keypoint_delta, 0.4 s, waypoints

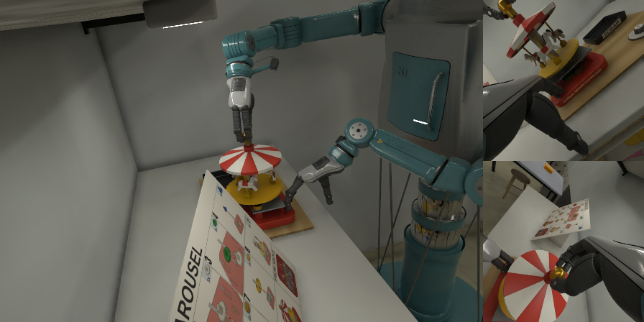R -25 296 754, -1 100 1, -20 1 -98, 24, tips 16 27 124, 24 66 125, 6 67 125. L 118 501 730, -15 99 -3, 97 15 21, 96, tips 15 12 123, 23 -106 124, 7 -106 126. Base. Camera 1338, -6 44 90, 99 13 0

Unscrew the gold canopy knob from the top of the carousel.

R500500500532500486471500512t500498500i500504500m500502500 L500503500503499500502502500t500500500i499500500m501504501 B500500500
